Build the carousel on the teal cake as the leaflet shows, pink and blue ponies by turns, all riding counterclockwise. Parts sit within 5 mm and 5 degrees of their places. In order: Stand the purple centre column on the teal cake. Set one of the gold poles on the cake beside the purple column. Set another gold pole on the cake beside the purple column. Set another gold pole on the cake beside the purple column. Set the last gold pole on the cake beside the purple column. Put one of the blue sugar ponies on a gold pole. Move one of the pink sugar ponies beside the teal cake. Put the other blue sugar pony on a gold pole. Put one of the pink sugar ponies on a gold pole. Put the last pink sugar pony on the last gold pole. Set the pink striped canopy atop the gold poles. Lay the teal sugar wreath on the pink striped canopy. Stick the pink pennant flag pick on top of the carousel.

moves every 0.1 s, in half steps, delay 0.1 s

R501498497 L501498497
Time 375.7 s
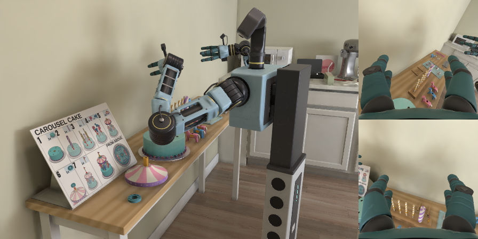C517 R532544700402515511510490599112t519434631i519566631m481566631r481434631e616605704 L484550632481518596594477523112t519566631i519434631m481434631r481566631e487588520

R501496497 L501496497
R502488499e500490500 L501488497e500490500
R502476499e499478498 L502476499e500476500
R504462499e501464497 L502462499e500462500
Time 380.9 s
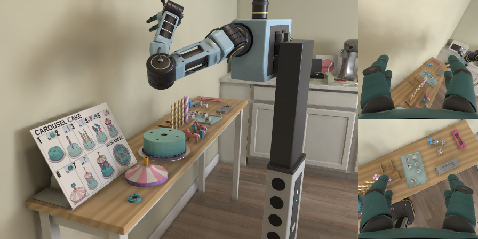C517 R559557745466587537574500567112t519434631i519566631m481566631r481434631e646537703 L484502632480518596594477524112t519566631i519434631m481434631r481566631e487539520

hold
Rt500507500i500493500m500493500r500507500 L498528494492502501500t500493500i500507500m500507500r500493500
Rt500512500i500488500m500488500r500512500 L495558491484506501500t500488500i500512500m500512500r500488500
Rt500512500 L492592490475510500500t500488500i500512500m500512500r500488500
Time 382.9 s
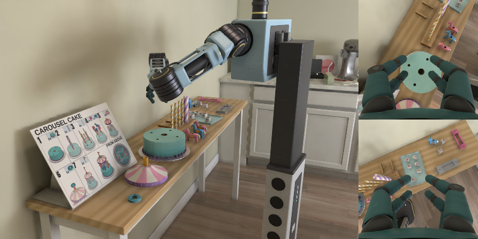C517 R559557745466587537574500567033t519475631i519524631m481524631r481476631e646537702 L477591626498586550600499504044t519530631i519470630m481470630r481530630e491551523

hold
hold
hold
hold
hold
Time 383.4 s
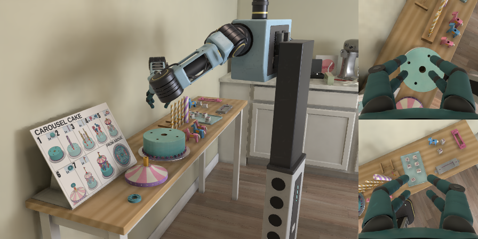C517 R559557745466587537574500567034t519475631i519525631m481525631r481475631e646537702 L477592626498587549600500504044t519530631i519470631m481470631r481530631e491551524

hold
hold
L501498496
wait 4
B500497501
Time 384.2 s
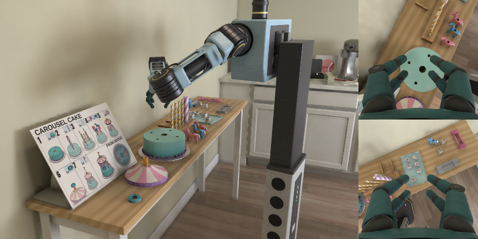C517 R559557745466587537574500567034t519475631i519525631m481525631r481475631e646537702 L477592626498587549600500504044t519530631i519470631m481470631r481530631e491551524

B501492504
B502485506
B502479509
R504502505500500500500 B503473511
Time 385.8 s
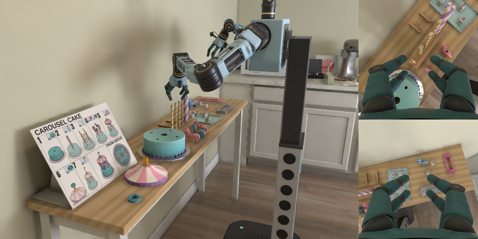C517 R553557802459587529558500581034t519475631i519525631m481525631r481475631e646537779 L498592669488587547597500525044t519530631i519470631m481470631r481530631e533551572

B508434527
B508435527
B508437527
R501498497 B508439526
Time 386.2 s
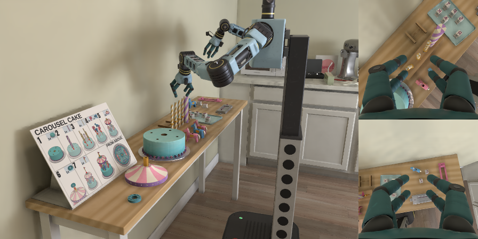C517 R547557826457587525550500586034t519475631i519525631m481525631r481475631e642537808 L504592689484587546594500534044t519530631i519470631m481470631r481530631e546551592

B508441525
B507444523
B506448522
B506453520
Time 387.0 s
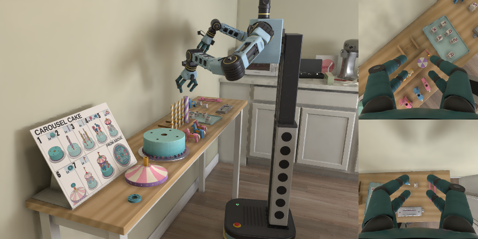C517 R535557856454587520540500592034t519475631i519525631m481525631r481475631e632537851 L509592714479587544590500544044t519530631i519470631m481470631r481530631e562551624

B502479509
B501485507
B501491504
hold
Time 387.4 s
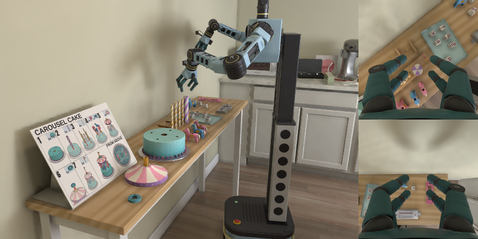C517 R534557860454587519539500592034t519475631i519525631m481525631r481475631e630537858 L509592717478587544589500546044t519530631i519470631m481470631r481530631e565551630

hold
L497518499
L494538502
L495554504
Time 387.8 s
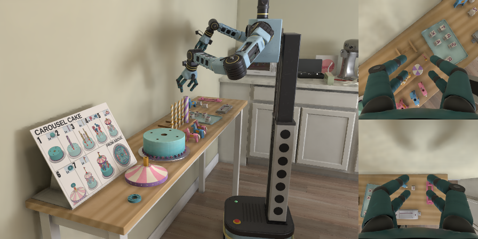C517 R534557859454587519539500592034t519475631i519525631m481525631r481475631e630537858 L508596717478587544589500545044t519530631i519470631m481470631r481530631e565552631

L496556501
L502550499
L503540497
L503524497
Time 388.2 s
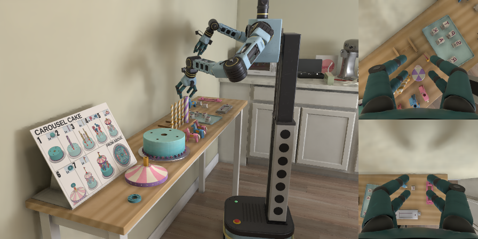C517 R533557859454587519539500592034t519475631i519525631m481525631r481475631e630537858 L508604718478587544589500545044t519530631i519470631m481470631r481530631e566555632

hold
hold
hold
Lm500508500r500492500
Lm500512500r500488500
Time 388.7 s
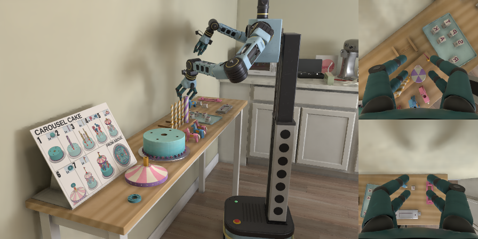C517 R533557859454587519539500592034t519475631i519525631m481525631r481475631e630537858 L508605718478587544589500545044t519530631i519470631m481473631r481527631e566555632

Lm500515498r500485498
Lm500515497r500485497
Lm500517495r500483495
Lm500517494r500483494
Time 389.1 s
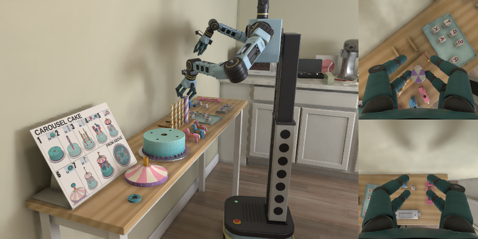C517 R533557859454587519539500592034t519475631i519525631m481525631r481475631e630537858 L508605718478587544589500546044t519530631i519470631m481480631r481520631e566555632

hold
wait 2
L501468497
L503436497500498500500
L516414486500492500500
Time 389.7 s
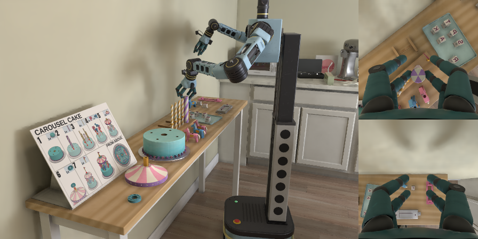C517 R533557859454587519539500592034t519475631i519525631m481525631r481475631e630537858 L508601718478587544589500546044t519530631i519470631m481480631r481520631e565554632

L530412471500484500500
L538420438500476500500
L536430407500472500500
L521444381500468500500
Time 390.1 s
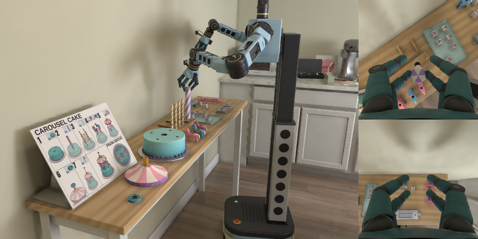C517 R533557860454587519539500592034t519475631i519525631m481525631r481475631e630537857 L512588711473587541584500555044t519530631i519470631m481480631r481520631e570545622

L500454371499468498500
L478462368499466498500
L462468369499466498500
L450474371500466500500
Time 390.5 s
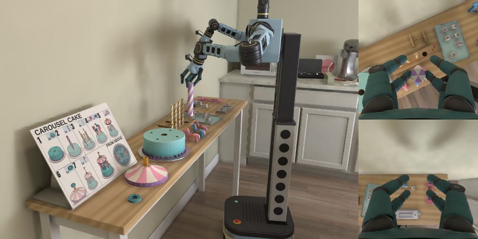C517 R534557859454587519539500592034t519475631i519525631m481525631r481475631e630537858 L512580689466587535572500570044t519530631i519470631m481480631r481520631e581528611

L444478373500468500500
L440482375498468501500
L436484376498466501500
L434490377498466501500
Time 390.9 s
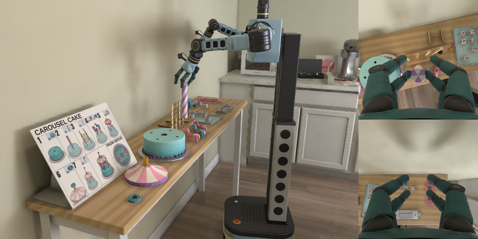C517 R534557859454587519539500592034t519475631i519525631m481525631r481475631e630537858 L500576665459587527554499584044t519530631i519470631m481480631r481520631e587518609

L433496377500466500500
L433502377498466501500
L435508378498466501500
L440516379498466501500
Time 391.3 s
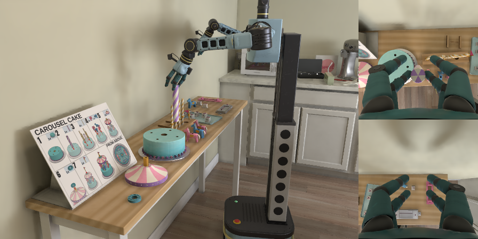C517 R533557859454587519539500592034t519475631i519525631m481525631r481475631e630537858 L490576646455587520539499592044t519530631i519470631m481480631r481520631e586520609

L447522383498468501500
L459526400498472501500
L473524422498478501500
L486516454
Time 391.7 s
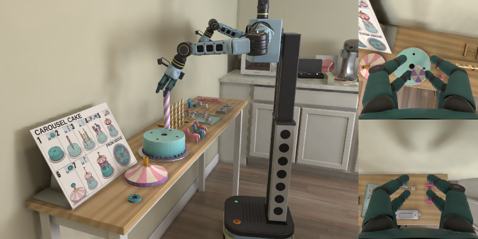C517 R533557859454587519539500592034t519475631i519525631m481525631r481475631e630537858 L480580625453587511521499598044t519530631i519470631m481480631r481520631e582525611

L497508480
hold
hold
L503498501498498501500
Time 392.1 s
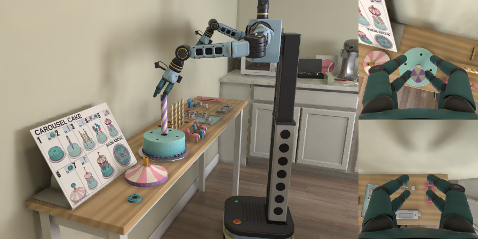C517 R533557859454587519539500592034t519475631i519525631m481525631r481475631e630537858 L479581622452587509518499598044t519530631i519470631m481480631r481520631e582526611

hold
hold
L503500501
hold
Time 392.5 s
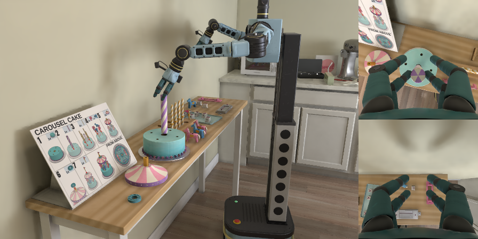C517 R533557859454587520539500592034t519475631i519525631m481525631r481475631e630537858 L479581622452587508517500599044t519530631i519470631m481480631r481520631e582526611

L501502502
L499506503
L499510503
L501512502
L503512501
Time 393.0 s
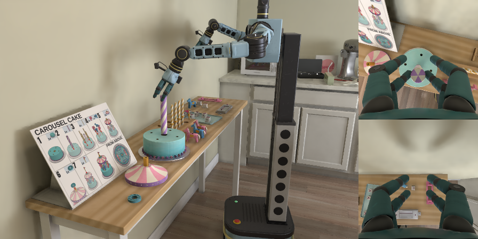C517 R533557859454587519539500592034t519475631i519525631m481525631r481475631e630537858 L479583622452587509517500598044t519530631i519470631m481480631r481520631e581527611

L503512501
L503510501
L502510499
L502512499
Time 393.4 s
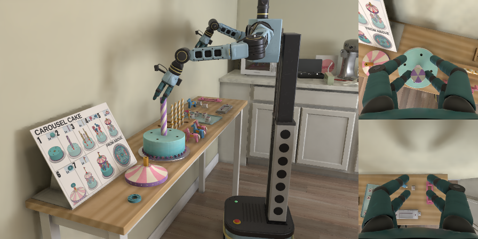C517 R533557859454587519539500592034t519475631i519525631m481525631r481475631e630537858 L479585622452587508517500598044t519530631i519470631m481480631r481520631e581528612

L502512499
L503512501
L504512501
L504512501
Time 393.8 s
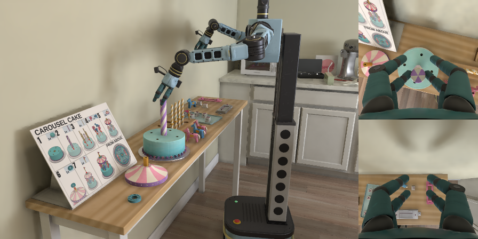C517 R533557859454587519539500592034t519475631i519525631m481525631r481475631e630537858 L479588622452587508517500598044t519530631i519470631m481480631r481520631e581529612

L504512501
L503512501
L502512499
L502512499
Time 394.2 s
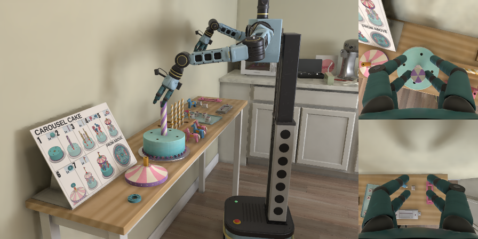C517 R533557859454587519539500592034t519475631i519525631m481525631r481475631e630537858 L479590622452587508517500598044t519530631i519470631m481480631r481520631e581530612

L502512499
L503512501
L503510501
L503510501
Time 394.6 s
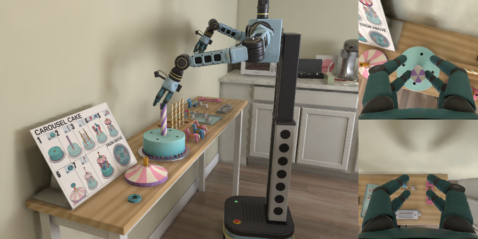C517 R533557859454587520539500592034t519475631i519525631m481525631r481475631e630537858 L479592622452587508517500598044t519530631i519470631m481480631r481520631e580531612

L502512499
L504512499
L504512499
L503512501
